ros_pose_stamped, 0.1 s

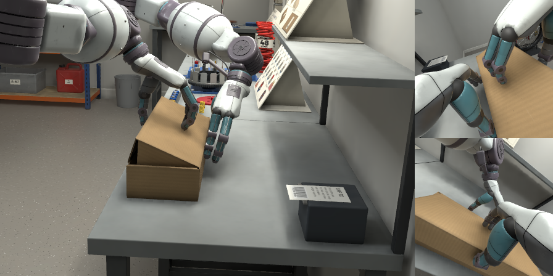R 700 1 861, 0 0 -100, 100 -3 0, 82, tips 20 3 153, 30 106 154, 6 106 154. L 812 8 801, -29 0 -96, -4 100 2, 119, tips 19 13 151, 28 -130 153, 6 -130 154. Base. Camera 848 -1324 1221, -3 96 -29, 100 5 4
right_pose: {position: {x: 0.6999, y: 0.0011, z: 0.8609}, orientation: {x: -0.717, y: -0.697, z: -0.001, w: 0.001}}
right_gripper: {position: 0.0819}
right_thumb: {thumb_x: 0.0204, thumb_y: 0.0034, thumb_z: 0.1525}
right_index: {index_x: 0.0297, index_y: 0.1057, index_z: 0.1545}
right_middle: {middle_x: 0.0058, middle_y: 0.1055, middle_z: 0.1543}
left_pose: {position: {x: 0.8119, y: 0.0083, z: 0.8011}, orientation: {x: 0.022, y: -0.989, z: -0.005, w: 0.145}}
left_gripper: {position: 0.1190}
left_thumb: {thumb_x: 0.0193, thumb_y: 0.0134, thumb_z: 0.1513}
left_index: {index_x: 0.0284, index_y: -0.1302, index_z: 0.1533}
left_middle: {middle_x: 0.0058, middle_y: -0.1303, middle_z: 0.1541}
base: {forward: 0.0000, left: 0.0000, turn_left: 0.000}

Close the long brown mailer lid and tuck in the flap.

right_pose: {position: {x: 0.6965, y: -0.0002, z: 0.8479}, orientation: {x: -0.716, y: -0.696, z: -0.034, w: -0.035}}
right_gripper: {position: 0.0649}
right_thumb: {thumb_x: 0.0224, thumb_y: 0.0294, thumb_z: 0.1525}
right_index: {index_x: 0.0297, index_y: 0.1057, index_z: 0.1547}
right_middle: {middle_x: 0.0058, middle_y: 0.1053, middle_z: 0.1543}
left_pose: {position: {x: 0.8092, y: 0.0074, z: 0.8002}, orientation: {x: 0.019, y: -0.989, z: -0.005, w: 0.147}}
left_thumb: {thumb_x: 0.0257, thumb_y: 0.0134, thumb_z: 0.1517}
left_index: {index_x: 0.0344, index_y: -0.1302, index_z: 0.1532}
base: {forward: -0.0001, left: -0.0001, turn_left: -0.001}
